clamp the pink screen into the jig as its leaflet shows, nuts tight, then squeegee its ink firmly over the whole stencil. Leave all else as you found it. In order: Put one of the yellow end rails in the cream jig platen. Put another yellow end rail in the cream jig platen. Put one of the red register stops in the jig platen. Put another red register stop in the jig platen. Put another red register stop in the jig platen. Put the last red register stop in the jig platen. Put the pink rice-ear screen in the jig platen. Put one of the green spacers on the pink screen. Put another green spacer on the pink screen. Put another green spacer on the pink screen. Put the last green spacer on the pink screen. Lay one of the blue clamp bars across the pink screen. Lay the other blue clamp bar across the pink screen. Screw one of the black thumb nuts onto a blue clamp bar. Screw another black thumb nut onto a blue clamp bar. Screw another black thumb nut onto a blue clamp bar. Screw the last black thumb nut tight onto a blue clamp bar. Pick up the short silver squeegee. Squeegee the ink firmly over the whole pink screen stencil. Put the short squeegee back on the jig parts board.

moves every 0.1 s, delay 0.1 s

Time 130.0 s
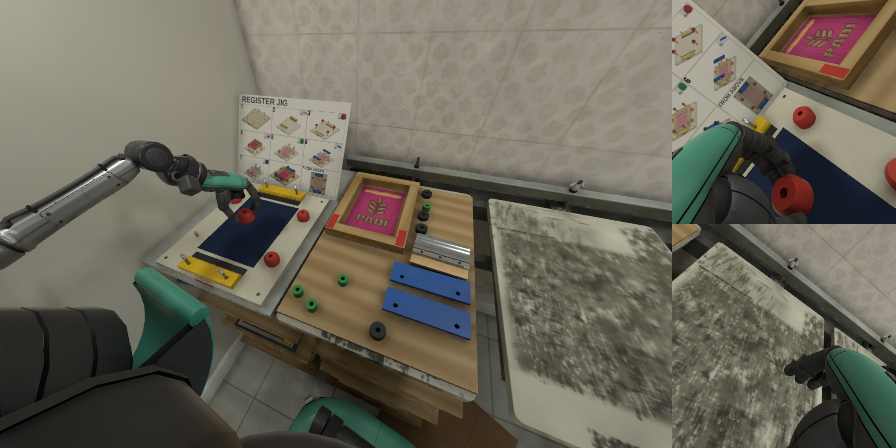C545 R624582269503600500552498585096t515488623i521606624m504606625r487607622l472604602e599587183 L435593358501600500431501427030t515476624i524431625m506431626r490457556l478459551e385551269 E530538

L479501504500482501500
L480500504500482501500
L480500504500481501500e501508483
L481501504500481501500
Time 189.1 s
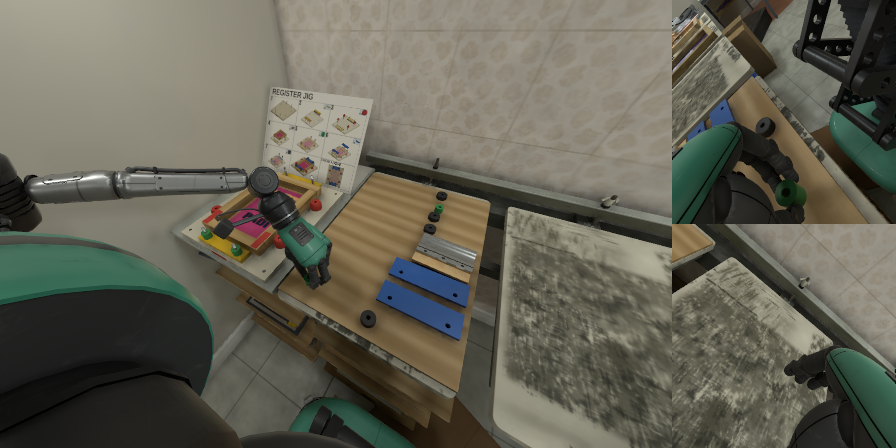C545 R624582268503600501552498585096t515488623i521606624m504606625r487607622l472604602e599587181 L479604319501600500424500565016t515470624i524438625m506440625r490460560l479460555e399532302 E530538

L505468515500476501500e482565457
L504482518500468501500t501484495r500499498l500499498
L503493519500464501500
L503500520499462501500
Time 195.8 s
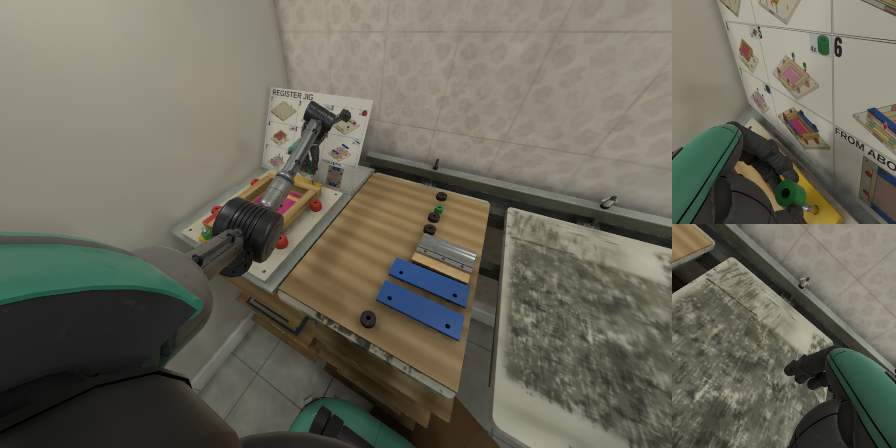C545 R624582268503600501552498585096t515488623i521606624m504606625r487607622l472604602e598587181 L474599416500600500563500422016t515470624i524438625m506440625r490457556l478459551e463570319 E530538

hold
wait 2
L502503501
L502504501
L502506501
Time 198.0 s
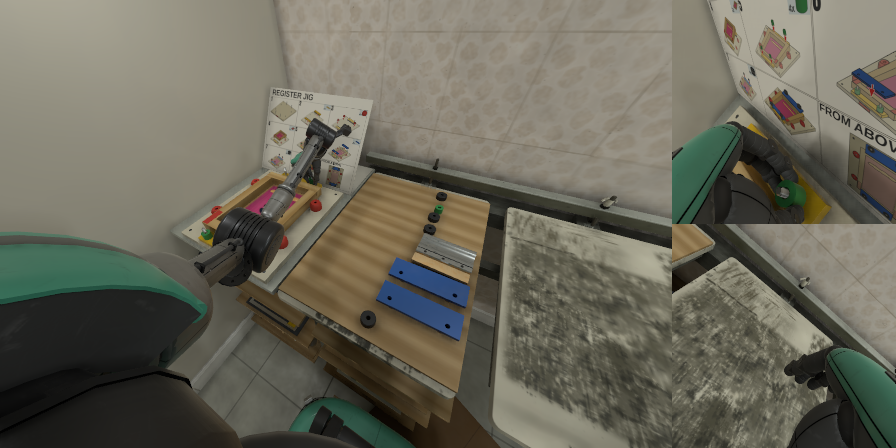C545 R624582268503600501552498585096t515488623i521606624m504606625r487607622l472604602e598587181 L474609415500600500563500422016t515470624i523438625m506440625r490457556l478459551e463574317 E530538

hold
L502503502
hold
L502503501
hold
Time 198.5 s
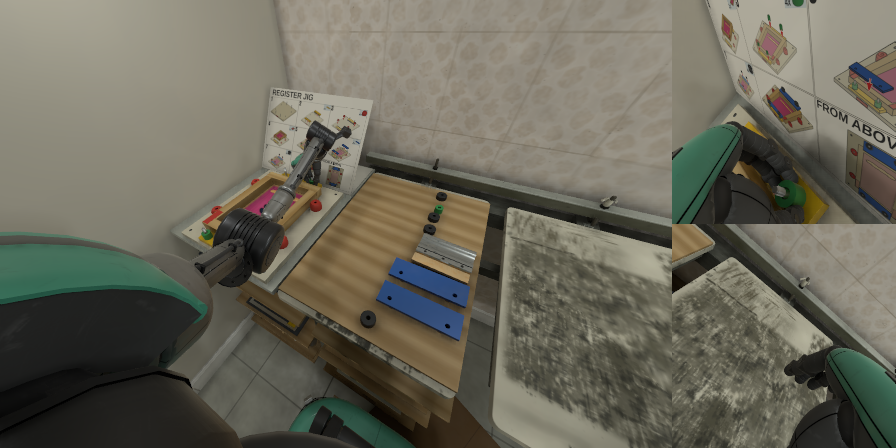C545 R624582268503600501552498585096t515488623i521606624m504606625r487607622l472604602e598588181 L474610416500600500563500422016t515470624i523438625m506440625r490457556l478459551e463574317 E530538

hold
Lt500488497i499507498m500505498
Lt500497499i500502499m500501499
Lt500501500i500499500m500499500
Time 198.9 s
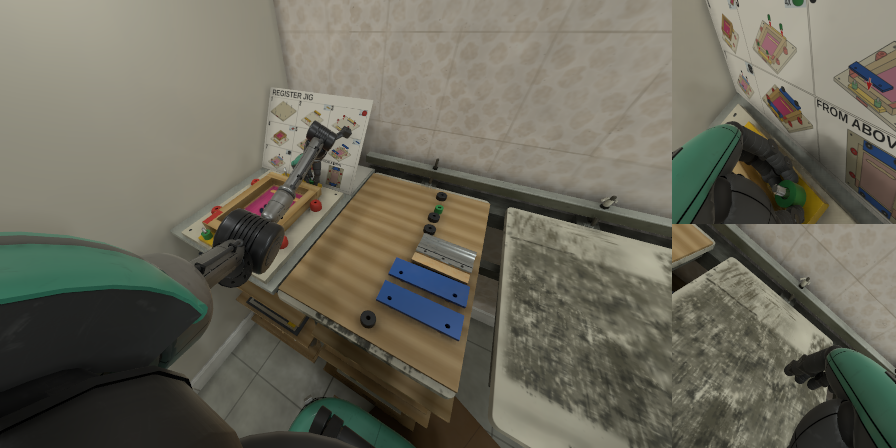C545 R624582268503600501552498585096t515488623i521606624m504606625r487607622l472604602e598587181 L474610415500600500563500422016t515470624i523438625m506440625r490457556l478459551e463574317 E530538

Lt500501500i500499500m500499500
Lt500502500i500498500m500498500
Lt500502500i500498500m500497500
Lt500505500i500495500m500493500r500501502l500500502
Lt500506500i500495500m500492500r500501504
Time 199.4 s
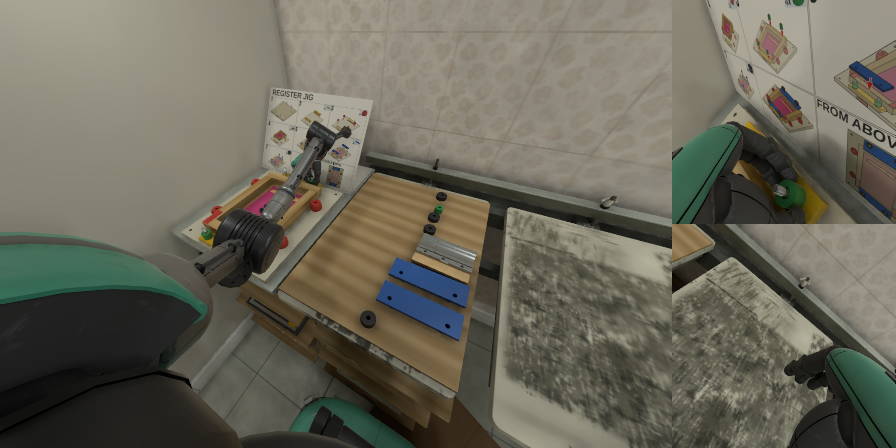C545 R624582268503600501552498585096t515488623i521606624m504606625r487607622l472604602e598587181 L474610415500600500563500422021t515472624i524436625m506437625r490457556l478459551e463574317 E530538

Lt500506500m500493500l501502505
Li500497500m500495500r500501506l500501503
L502500502t500500501i500497501l501503504
L502490502t500498501m501498501r500501505l501501503
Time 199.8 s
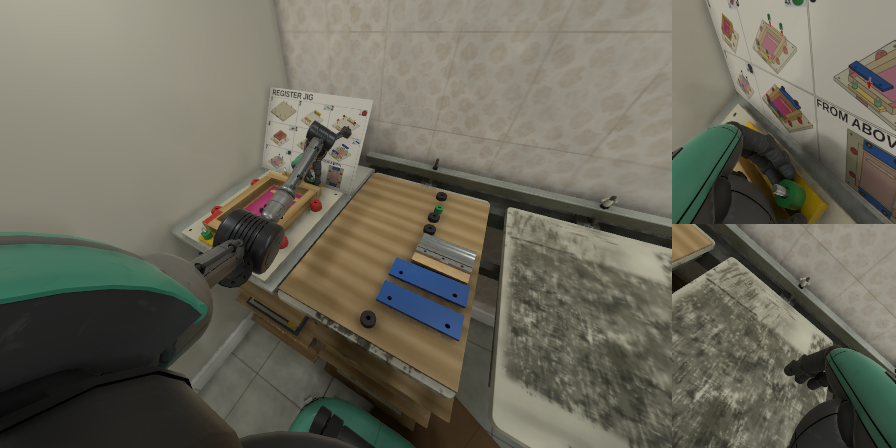C545 R624582268503600501552498585096t515488623i521606624m504606625r487607622l472604602e598587181 L474610415500600500563500422033t515478624i523431625m506429625r490459561l478460555e463574317 E530538

L502478502i500500501m500501501r500500502
L503467501t500498500i500502500m500503501r500500502l500500501
R502502501 L508463498m500503500l500500501
L525468491
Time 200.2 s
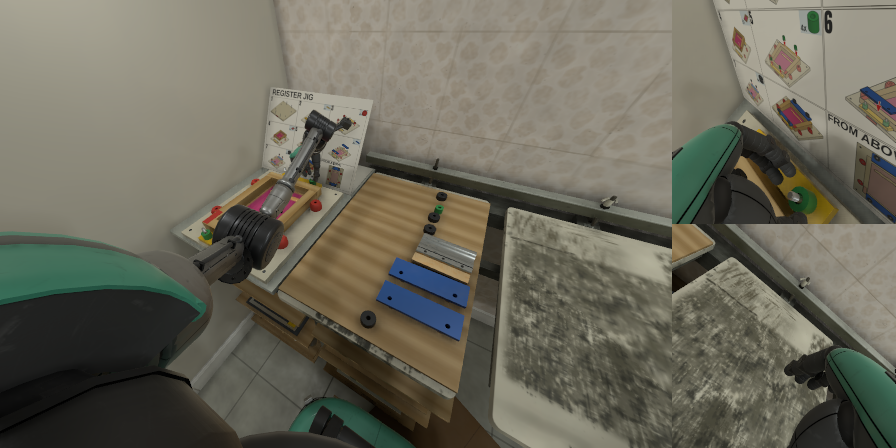C545 R624582268503600501552498585096t515488623i521606624m504606625r487607622l472604602e598587181 L474602415500600500563500422032t515476625i523430626m506429626r490459565l479461558e463572318 E530538

L542478484
L553486479
L556490478
L555492478
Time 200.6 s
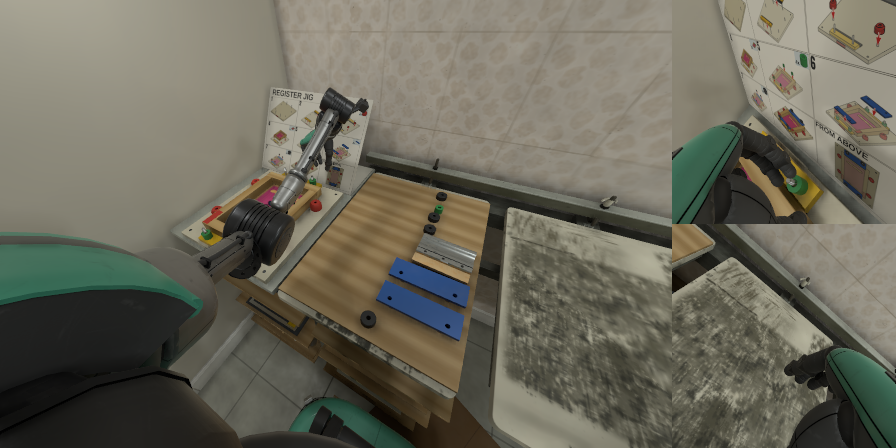C545 R624582268503600501552498585096t515488623i521606624m504606625r487607622l472604602e598587181 L487590409500600501563500422031t515476625i523431626m506430626r490459566l478461559e470570318 E530538

L550493480499499500500
L540495485
L529498490
L516500496
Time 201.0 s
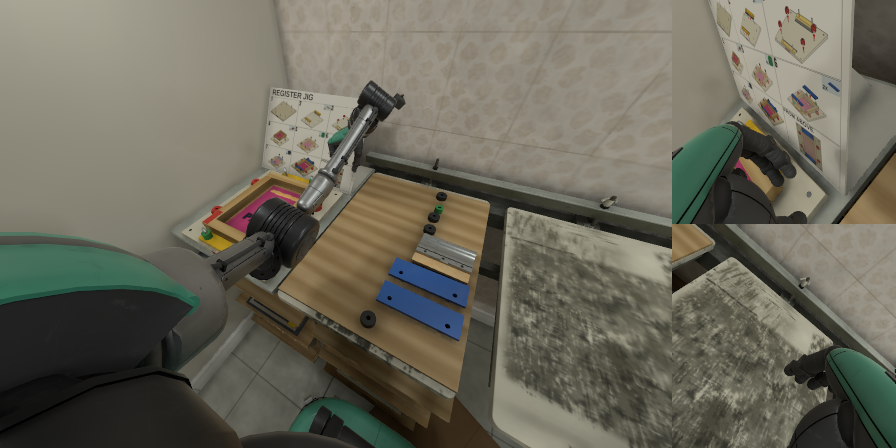C545 R624582268503600501552498585096t515488623i521606624m504606625r487607622l472604602e598587181 L506587400500600501563501423031t515476625i523431626m506430626r490459566l478461559e480569316 E530538

L507502500
hold
hold
B500500499
B500500490
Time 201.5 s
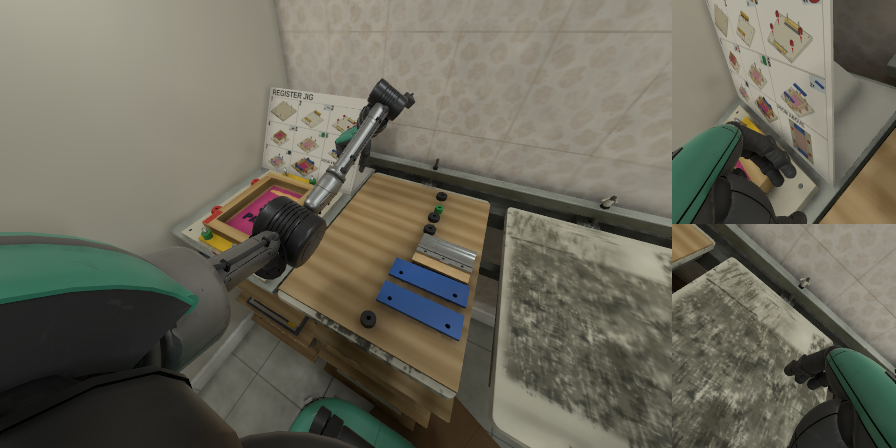C545 R624582268503600501552498585096t515488623i521606624m504606625r487607622l472604602e598587181 L510586398500600500563500423031t515476625i523431626m506430626r490459566l478461559e482568315 E530538

B499500474
B498499455
B498499441
B498499432
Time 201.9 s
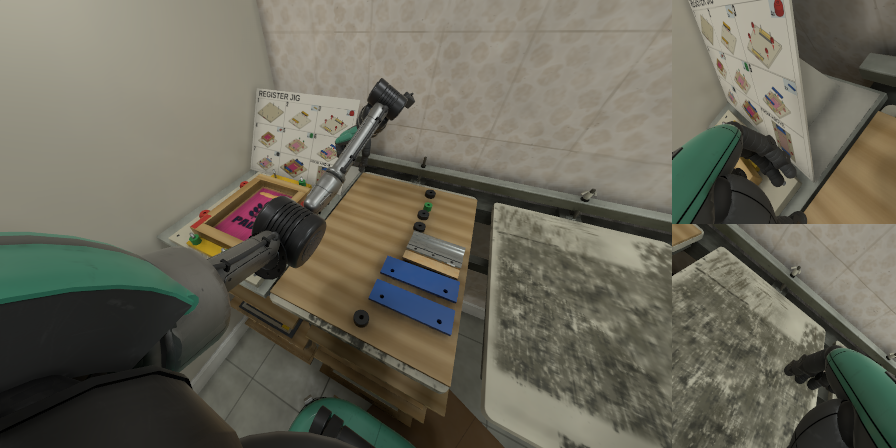C545 R624582268503600501552498585096t515488623i521606624m504606625r487607622l472604602e599587181 L510586398500600500563500422031t515476625i523431626m506430626r490459566l478461559e482568315 E530538

B498499429
B498499431
B498499438
B498500449
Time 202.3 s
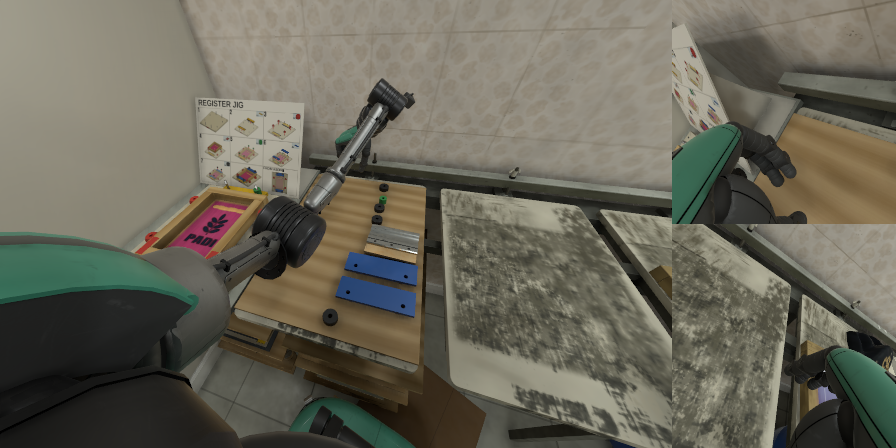C545 R624582268503600501552498585096t515488623i521606624m504606625r487607622l472604602e598587181 L510586398500600500563500422031t515476625i523431626m506430626r490459566l478461559e482568315 E530538

B498499464
B499496481
hold
hold
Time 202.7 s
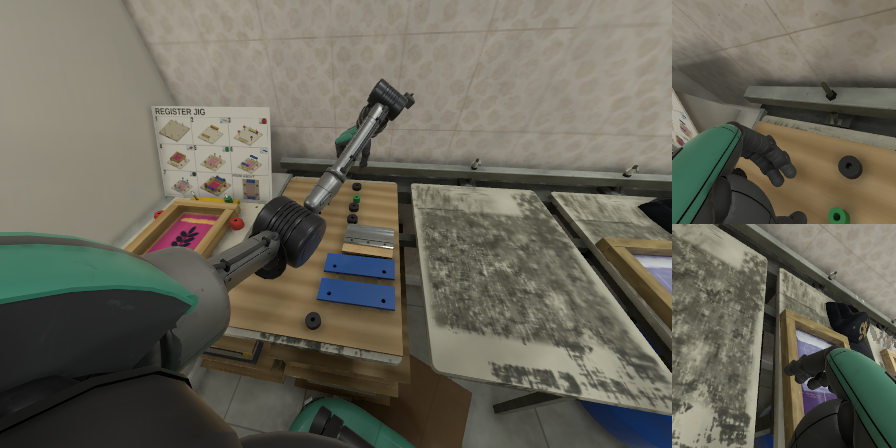C545 R624582269503600501552498585096t515488623i521606624m504606625r487607622l472604602e598588181 L510586398500600500563500423031t515476625i523431626m506430626r490459566l478461559e482568315 E530538

hold
hold
hold
hold
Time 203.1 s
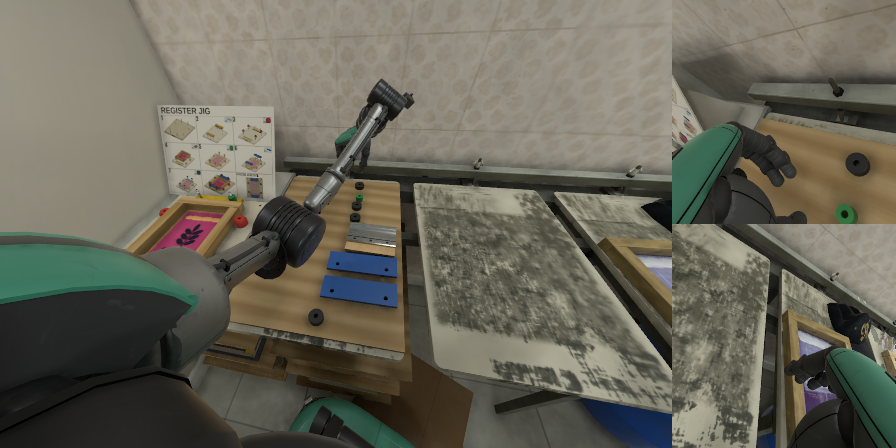C545 R624582269503600501552497585096t515488623i521606624m504606625r487607622l472604602e598588182 L510586399500600501563500422031t515476625i523431626m506430626r490459566l478461559e482568316 E530538

hold
hold
hold
hold
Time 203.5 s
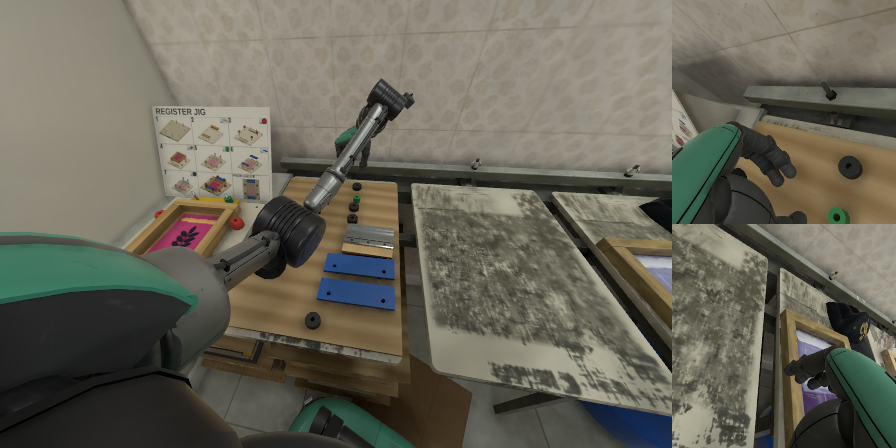C545 R624583269503600501552498585096t515488623i521606624m504606625r487607622l472604602e598587182 L510586399500600500563500422031t515476625i523431626m506430626r490459566l478461559e481568315 E530538

R500501498 L501500501500500500500 B501500499 E506498
R504503499 E524494
L504503503 E544489
E552487
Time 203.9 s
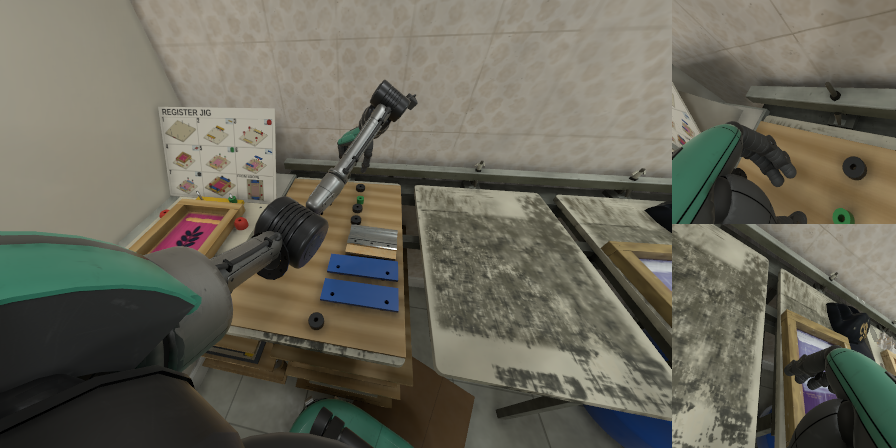C545 R625583265504600501554497584096t515488623i521606624m504606625r487607622l472604602e598588179 L514586398500600501561500421031t515476625i523431626m506430626r490459566l478461559e485568316 E531538

E540490
hold
hold
hold
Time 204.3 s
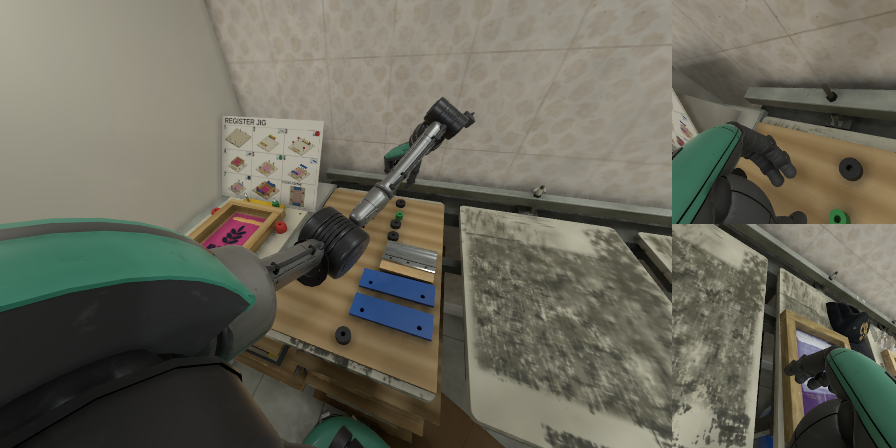C541 R629584241503600500568498573096t515488623i521606624m504606625r487607622l472604602e587589161 L543587392500600501546501411031t515476625i523431626m506430626r490459566l478461559e499569316 E541535

hold
hold
hold
L505511500
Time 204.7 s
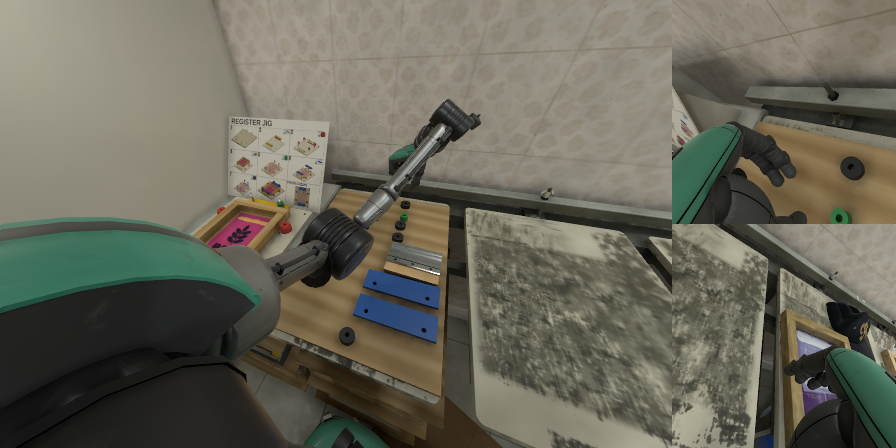C541 R629584240503600500569498572096t515488623i521606624m504606625r487607622l472604602e586589160 L544587391500600501546500411031t515476625i523431626m506430626r490459566l478461559e500569316 E542535

L506521499
L507529498
L506531499
L505532500
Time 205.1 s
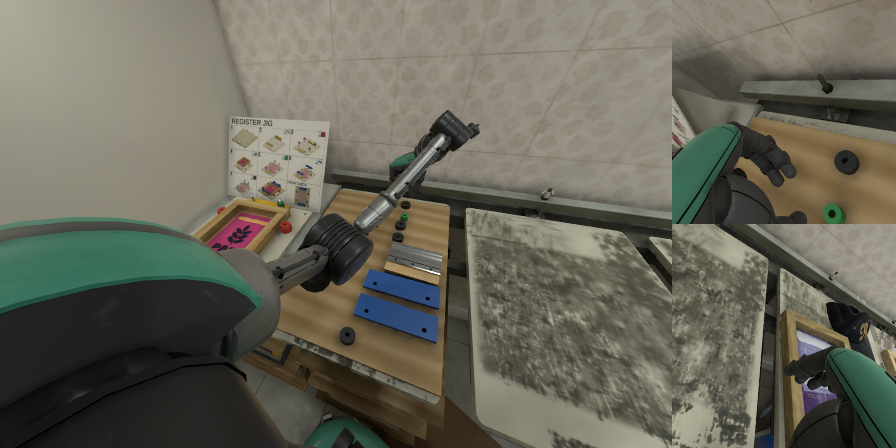C541 R630584240503600500569498572096t515488623i521606624m504606625r487607622l472604602e586589160 L545593390500600500546500411031t515476625i523431626m506430626r490459566l478461559e500572314 E542535

L503531501
L503530501
L503526502
L503517502
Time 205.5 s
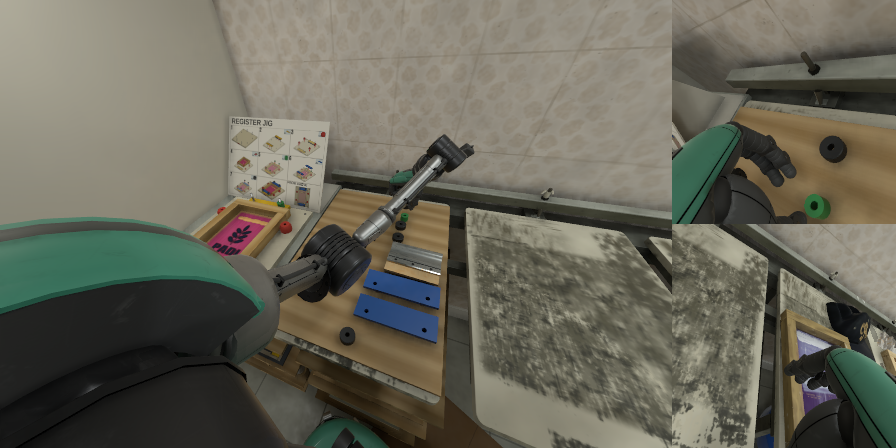C541 R630584240503600500569498572096t515488623i521606624m504606625r487607622l472604602e586589160 L546605390500600500545500411031t515476625i523431626m506430626r490459566l478461559e499576312 E542535

hold
L503503501
hold
L503503501499500500500
hold
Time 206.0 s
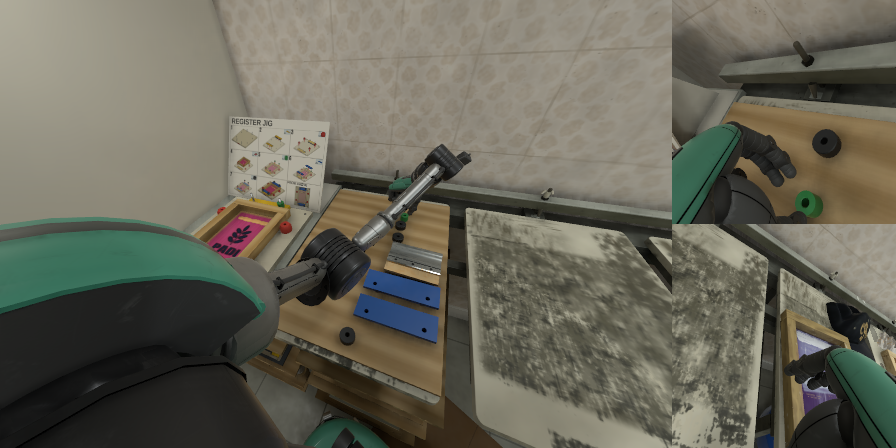C541 R630584240503600500569498572096t515488623i521606624m504606625r487607622l472604602e586589160 L546609390500600501545500411031t515476625i523431626m506430626r490459566l478461559e498577311 E542535

L504506501
L505512501
L506516500
L505516500
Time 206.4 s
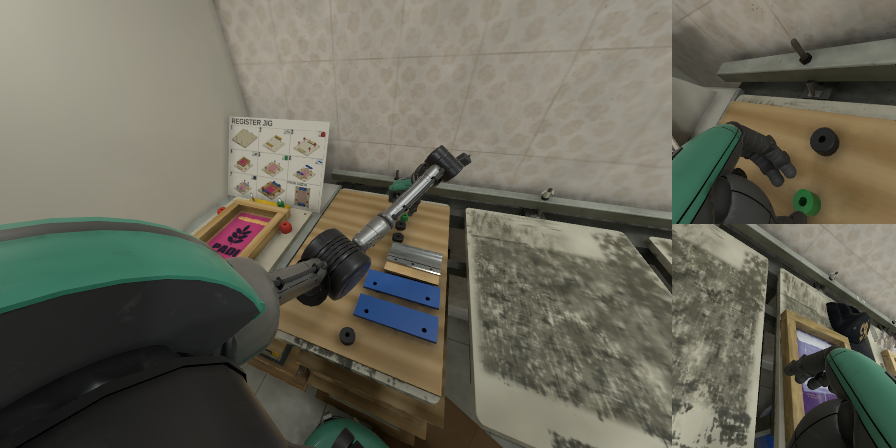C541 R630584240503600500569498572096t515488623i521606624m504606625r487607622l472604602e586589160 L546610390500600500545500411031t515476625i523431626m506430626r490459566l478461559e498577311 E542535

L504515501
L503515501
L503512501
hold
